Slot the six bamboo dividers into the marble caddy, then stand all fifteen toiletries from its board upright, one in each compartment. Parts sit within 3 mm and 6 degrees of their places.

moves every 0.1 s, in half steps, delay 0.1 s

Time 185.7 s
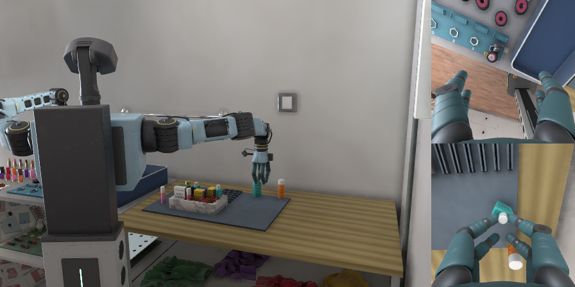C512 R548632661500600500546500589013t519486631i519515632m481511631r481487631e523561591 L330591671500600500600500500112t519566631i519434631m481434631r481566631e292547606

Rt500509497i500484494m500488495r500511495
R498496499t500511495i500482492m500486493r500514493
R498486499t500510496i500484493m500490495r500510496
R495472496t500511496i500483493
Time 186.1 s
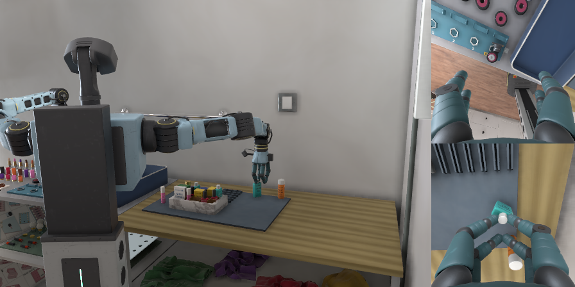C512 R548632661500600500546500589009t519487630i519512631m481505628r481493628e523561591 L330591671500600500600500500112t519566631i519434631m481434631r481566631e292547606

R483456487503506499500
R465444478503514499500
R441438465500524500500
R418436452499532502500
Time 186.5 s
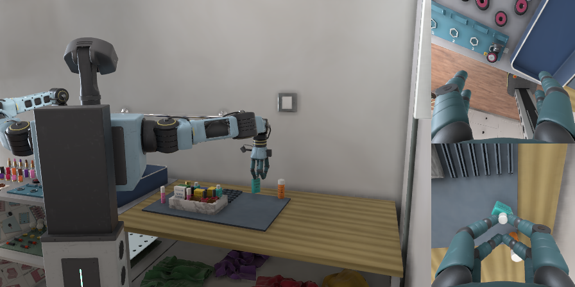C512 R545625659500600501550499586009t519487631i519513631m481505628r481493628e525559583 L330591671500600500600500500112t519566631i519434631m481434631r481566631e292547606

R400440441499540502500
R392444436499546502500
R386450434497548501500
R382454432497550501500
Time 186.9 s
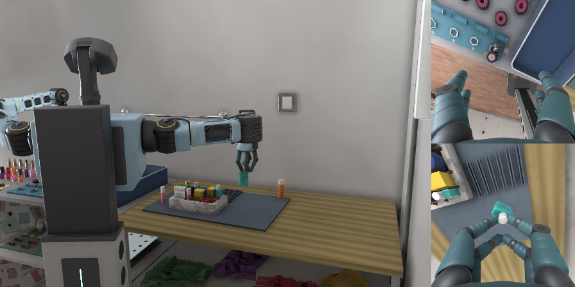C512 R530615651500600501567499574009t519487631i519513631m481505628r481493628e528561573 L330591671500600500600500500112t519566631i519434631m481434631r481566631e292547606

R380458432497550501500
R381462430499550502500
R381466430499550504500
R381472430499550504500
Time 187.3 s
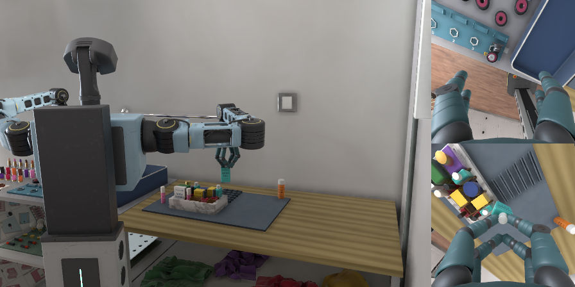C512 R506607637501600501588498547009t519487631i519513631m481505628r481493628e529563564 L330591671500600500600500500112t519566631i519434631m481434631r481566631e292547606

R387480432497548503500
R395490437497544503500
R413506448497536501500
R430520459499530502500
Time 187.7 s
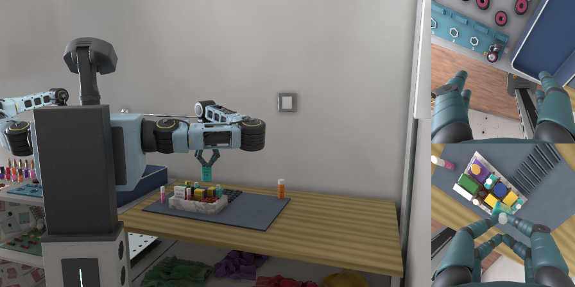C512 R487604626501600501598499520009t519487631i519513631m481505628r481493628e529563564 L330591671500600500600500500112t519566631i519434631m481434631r481566631e292547606

R455536472499520502500
R474544484499512504500
R488540491
R495528496
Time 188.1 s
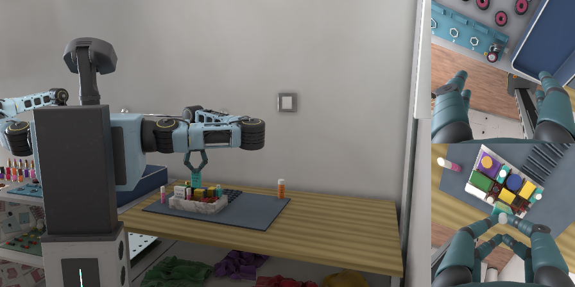C512 R479610622501600500600499508009t519487631i519513631m481505628r481493628e529563564 L330591671500600500600500500112t519566631i519434631m481434631r481566631e292547606

R499514497
R499506497
hold
hold
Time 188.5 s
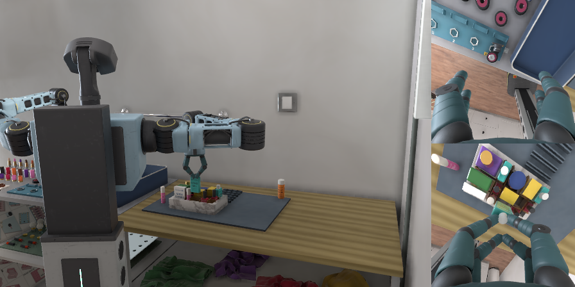C512 R478613622500600500600500508009t519487631i519513631m481505628r481493628e529563564 L330591671500600500600500500112t519566631i519434631m481434631r481566631e292547606

R501500498
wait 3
R499512497501502498500
R498524499501504496500
R499532497501504496500
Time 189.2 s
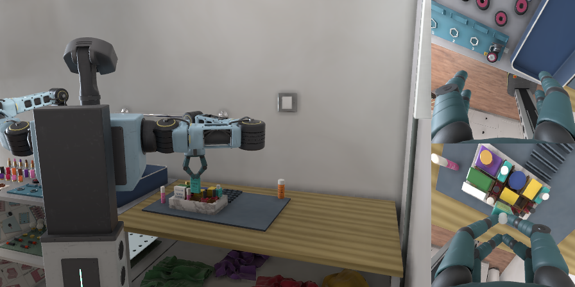C512 R479615622500600500600500507009t519487631i519513631m481505628r481493628e529564564 L330591671500600500600500500112t519566631i519434631m481434631r481566631e292547606

R501532498501504498500
R501532498
R501532498
R499538497
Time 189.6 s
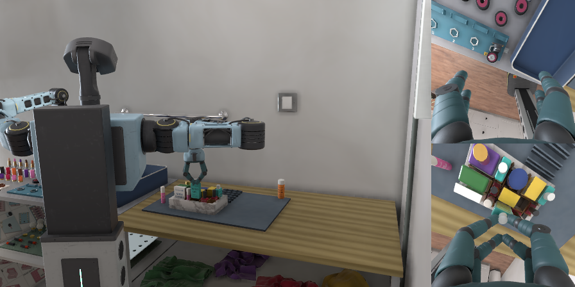C512 R479620622502600500600498505009t519487631i519513631m481505628r481493628e529564564 L330591671500600500600500500112t519566631i519434631m481434631r481566631e292547606

R499542497
R499536497
R499526497
hold
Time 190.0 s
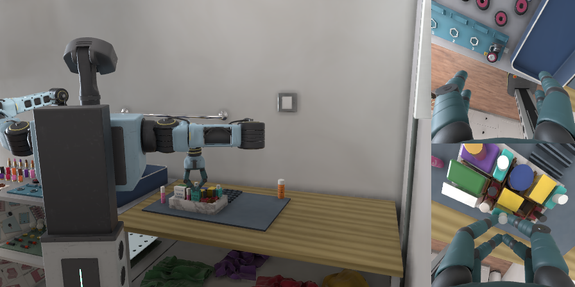C512 R479628622502600500600498505009t519487631i519513631m481505628r481493628e529564565 L330591671500600500600500500112t519566631i519434631m481434631r481566631e292547606

hold
R501500498
hold
hold
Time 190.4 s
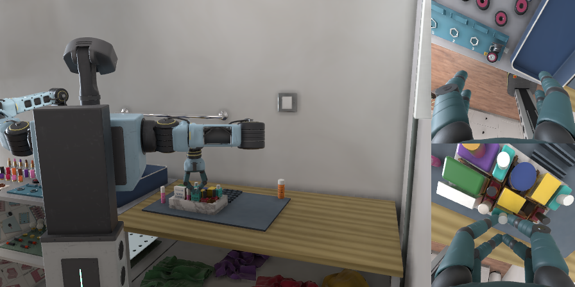C512 R479629622502600501600498505009t519487631i519512631m481505628r481493628e529564565 L330591671500600500600500500112t519566631i519434631m481434631r481566631e292547606

Rt500505498i500491496m500496498r500504498
R499498497t500501500i500501500m500501500r500501500
Rt500498500i500502500m500502500r500498500
Rt500496500i500504500m500504500r500496500
Rt500494500i500505500m500508501r500493501
R500496500m500509502r500492502
R500486500t500498500m500508502r500493502
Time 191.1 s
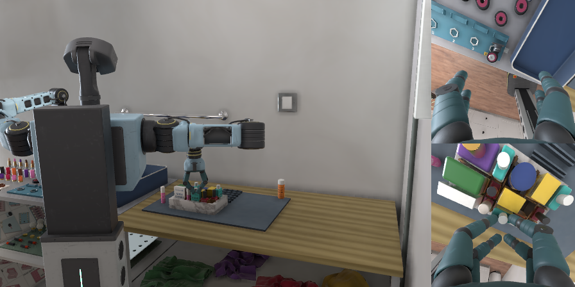C512 R478629622502600501600498505020t519482631i519518631m481511629r481488629e529564565 L330591671500600500600500500112t519566631i519434631m481434631r481566631e292547606

R503472499m500506501
R516460504500502500500m500504501r500497501
R536456511500506500500t500494500i500505499m500508500r500492500
R572460525500514500500t500491500i500508499m500510500r500490500
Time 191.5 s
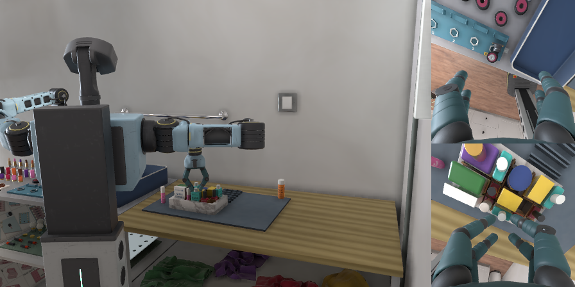C512 R479625622502600501600498505023t519481631i519519632m481517630r481482631e529564564 L330591671500600500600500500112t519566631i519434631m481434631r481566631e292547606

R603468534500518500500m500509500
R628478541500522500500i500505500
R639486546500524500500t500499500
R643492547501524498500
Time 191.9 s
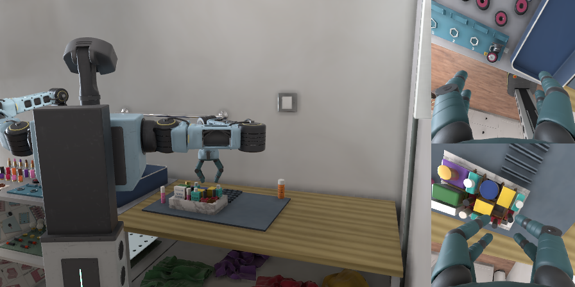C512 R495619628501600500600499495039t519472631i519527631m481527631r481473631e529565559 L330591671500600500600500500112t519566631i519434631m481434631r481566631e292547606

R642496549501524498500
R644498550501524498500
R644500548501526498500
R644502548501526498500
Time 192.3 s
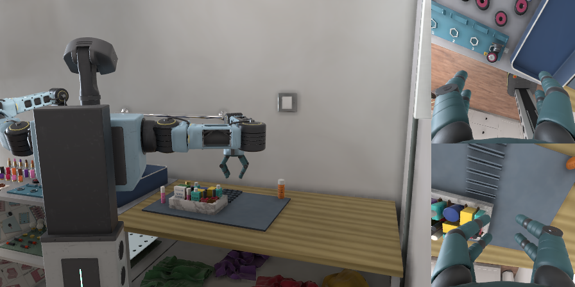C512 R524618638499600500598501478040t519472631i519528631m481528631r481473631e529563563 L330591671500600500600500500112t519566631i519434631m481434631r481566631e292547606

R642504549501524496500
R638506548501524496500
R631506545501522496500e484484588 Le503500503
R614508538501520496500e478484592
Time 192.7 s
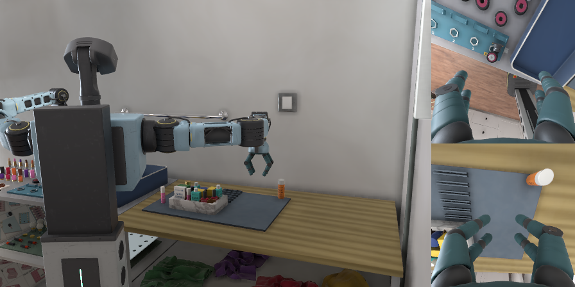C512 R550619647498600499593501463040t519472631i519528631m481528631r481473631e528562576 L330591671500600500600500500112t519566631i519434631m481434631r481566631e292547606

R597508532502516494500e472488592
R566516523502512494500
R542526514
R519528505
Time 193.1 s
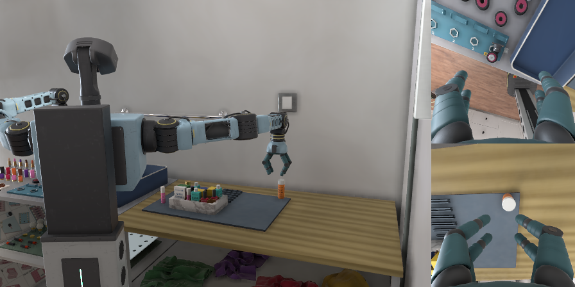C512 R566621652499600500589501454040t519472631i519528631m481528631r481473631e523561590 L330591671500600500600500500112t519566631i519434631m481434631r481566631e292547606

R508526501
R501516498
hold
hold
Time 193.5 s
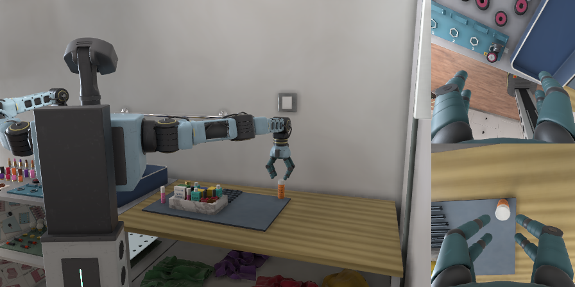C512 R568626653500600500589500454040t519472631i519528631m481528631r481473631e522562591 L330591671500600500600500500112t519566631i519434631m481434631r481566631e292547606

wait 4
R496496499
hold
hold
R497498497
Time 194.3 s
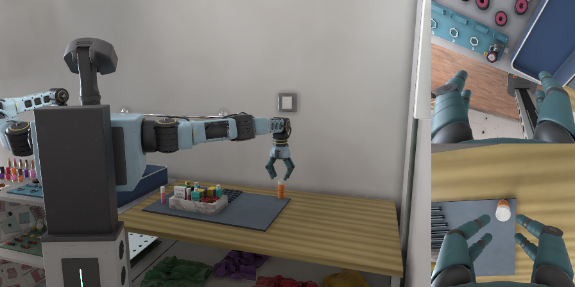C512 R567626653500600500589500454040t519472631i519528631m481528631r481473631e523562591 L330591671500600500600500500112t519566631i519434631m481434631r481566631e292547606

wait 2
R497512497500502500500
R497524497
R499530497
R498524499t500506500i500494500m500495500r500505500
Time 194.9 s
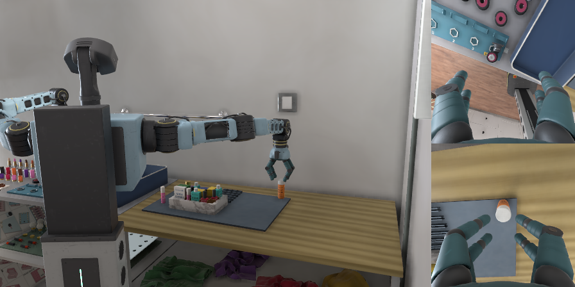C512 R567628653500600500588500453040t519472631i519528631m481528631r481473631e522563591 L330591671500600500600500500112t519566631i519434631m481434631r481566631e292547606

R498516499t500512500i500488500m500489500r500511500
Rt500512500i500488500m500489500r500511500
R497502497t500507500i500490500m500489500r500510500
Rt500502499i500496498m500499499r500502499
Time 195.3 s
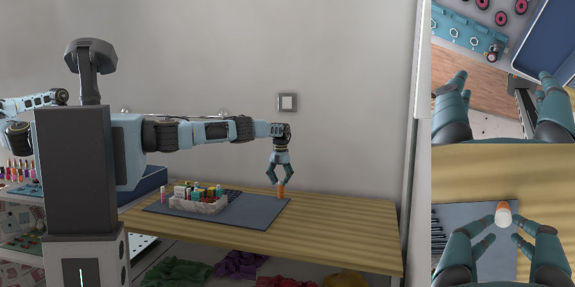C512 R567631653500600500588500453024t519481632i519521632m481518631r481482631e522564592 L330591671500600500600500500112t519566631i519434631m481434631r481566631e292547606

R499500497t500506497i500489495m500495497r500505497
Rt500510495i500483493m500491495r500510495
hold
R497496497t500512496i500482494m500492497r500508497
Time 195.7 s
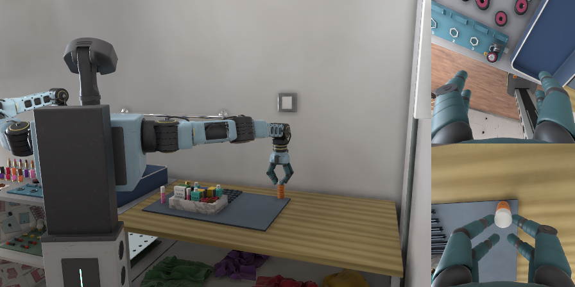C512 R567632653500600500588500453023t519481630i519520631m481511627r481490628e522564592 L330591671500600500600500500112t519566631i519434631m481434631r481566631e292547606

R497486497m500496499
R493472495500498500500t500511497
R479454492500494500500
R460442483500490500500
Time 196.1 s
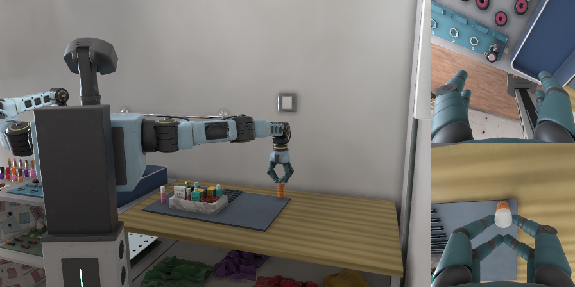C512 R567629653500600500589500454023t519481630i519520631m481507626r481494626e523563589 L330591671500600500600500500112t519566631i519434631m481434631r481566631e292547606

R433436473500482500500
R410436462499474502500
R388440456499468502500
R377444452499464502500
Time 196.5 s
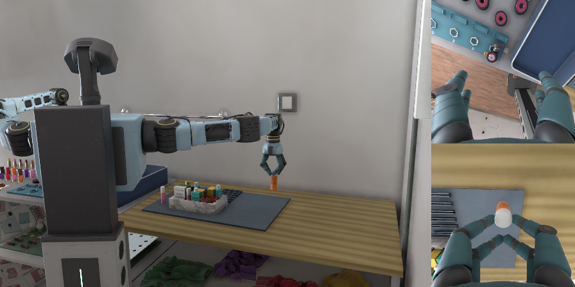C512 R555618648501600500594500465023t519481631i519520631m481507626r481494626e528561574 L330591671500600500600500500112t519566631i519434631m481434631r481566631e292547606

R373450450499462502500
R372454450499462502500
R370458447497462501500
R368462446497462503500
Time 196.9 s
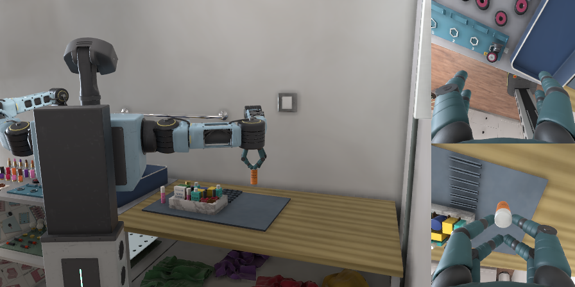C512 R532609640501600501599499488023t519481631i519520631m481507626r481494626e529563562 L330591671500600500600500500112t519566631i519434631m481434631r481566631e292547606

R368466448497460503500e498510478
R370472449497462503500e498508489
R377482452497464503500e500506496
R388492456497468503500
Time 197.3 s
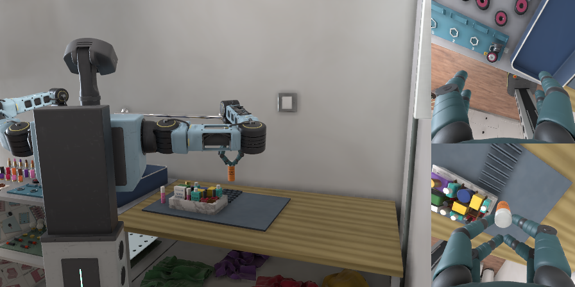C512 R509603631501600501599499511023t519481631i519520631m481507626r481494626e529565558 L330591671500600500600500500112t519566631i519434631m481434631r481566631e292547606

R408508461499472504500
R428522471499478504500
R452538480499486504500
R473546488499492502500
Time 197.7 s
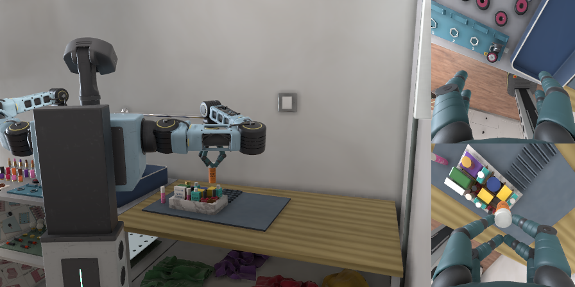C512 R494605625501600501596499527023t519481631i519520631m481507626r481494626e529565558 L330591671500600500600500500112t519566631i519434631m481434631r481566631e292547606

R488540493
R495528496
R499516497
hold
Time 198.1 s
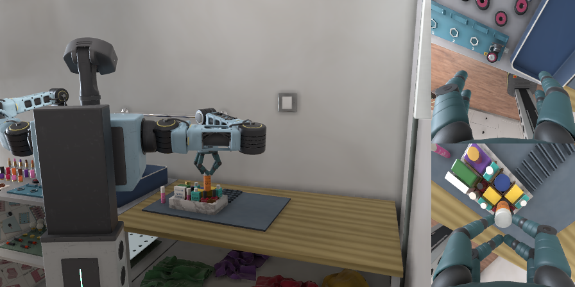C512 R491612624500600500596500529023t519481631i519520631m481507626r481494626e529565558 L330591671500600500600500500112t519566631i519434631m481434631r481566631e292547606

hold
R499500497
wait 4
R501500498
hold
hold
hold
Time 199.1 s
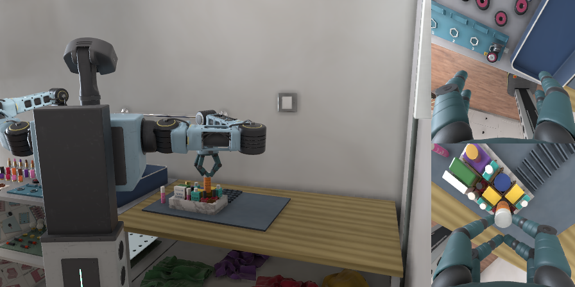C512 R491613624500600500596500529023t519481631i519520631m481507626r481494626e529565557 L330591671500600500600500500112t519566631i519434631m481434631r481566631e292547606

R501512498
R501524498
R501530498501500498500
R499530497
R499530497
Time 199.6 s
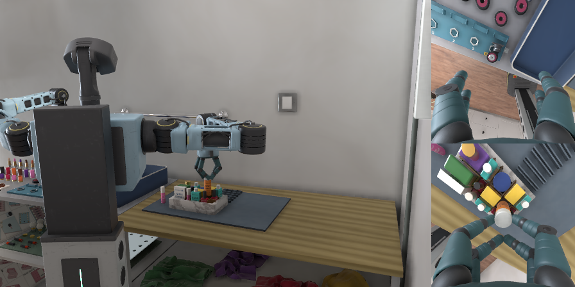C512 R492617624501600500596499529023t519481631i519520631m481507626r481494626e529565557 L330591671500600500600500500112t519566631i519434631m481434631r481566631e292547606

R499532497
R501538498
R499542497
R501536498
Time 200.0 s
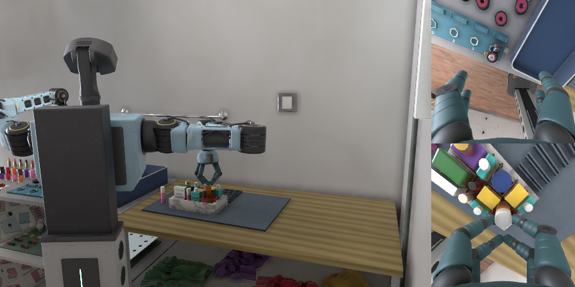C512 R492624624501600500596499529023t519481631i519520631m481507626r481494626e529565557 L330591671500600500600500500112t519566631i519434631m481434631r481566631e292547606

R499524497
R499512497
R499504497
hold
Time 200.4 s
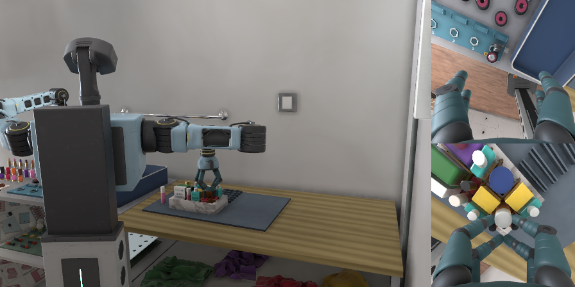C512 R491628624501600501596499529023t519481631i519520631m481507626r481494626e529565557 L330591671500600500600500500112t519566631i519434631m481434631r481566631e292547606

hold
R500500500t500508498i500486496r500502500
Rt500503500i500495499m500499500r500501500
Rt500499500i500501500m500501500r500499500
Rt500497500i500503500m500503500r500497500
R501500498t500495499i500505499m500505500r500495500
R501496498t500493500i500506500m500512503r500487503
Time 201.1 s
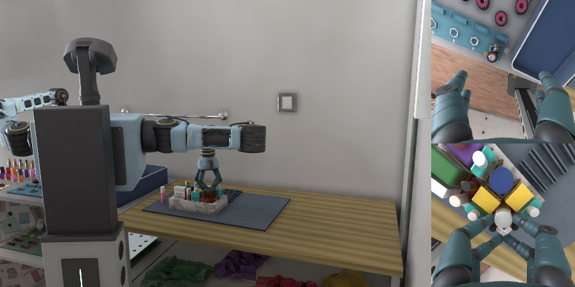C512 R491628624501600501596499529028t519479631i519522631m481509627r481492627e529565557 L330591671500600500600500500112t519566631i519434631m481434631r481566631e292547606

R499484497t500496500i500503500m500513503r500486503
R496470499m500511503r500488503
R486460503500498500500m500507502r500492502
R468456511500494500500t500504500i500496500m500502501r500498501
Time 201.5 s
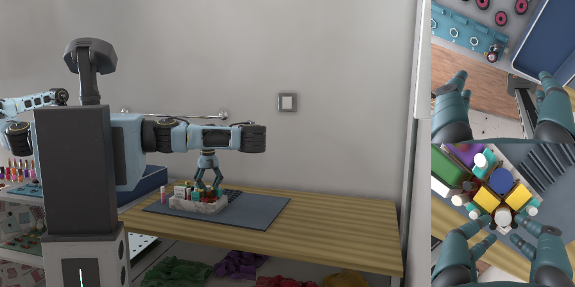C512 R491625624501600501596499529036t519474631i519526631m481522630r481478630e529565558 L330591671500600500600500500112t519566631i519434631m481434631r481566631e292547606

R436468527498490499500t500503500i500495499m500496500r500504500
R405482541498484499500t500503500i500497500m500499500r500501500
R383494550499482502500t500503499i500495499m500495499r500505499e480464638 Le502498501
R370500556499480502500t500499500i500501500m500501500r500499500e464460647
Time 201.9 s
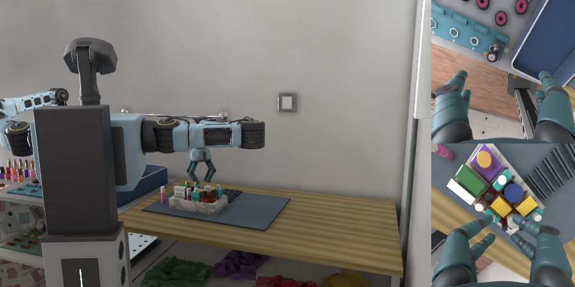C512 R482620629501600500594499535030t519477631i519523631m481521630r481479630e529563569 L330591671500600500600500500112t519566631i519434631m481434631r481566631e292547606

R368500555501480503500t500503499i500495499m500496499r500505499e445458646
R369502553501480503500t500500501i500501501m500502501r500498501
R382506547501482503500
R402512540501484503500m500503501
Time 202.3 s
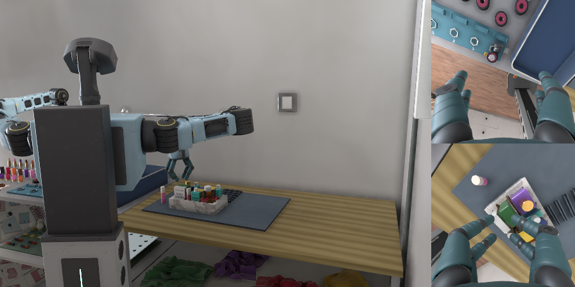C512 R456620640501600499588499548026t519479631i519520631m481520630r481480630e517555600 L330591671500600500600500500112t519566631i519434631m481434631r481566631e292547606

R432524528501488503500
R459534517
R483536506
R496530500
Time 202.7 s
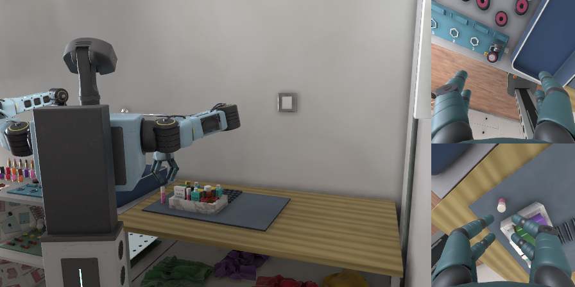C512 R444625645501600499585500553028t519478631i519522631m481522631r481478631e509556609 L330591671500600500600500500112t519566631i519434631m481434631r481566631e292547606

R501518498
hold
hold
hold
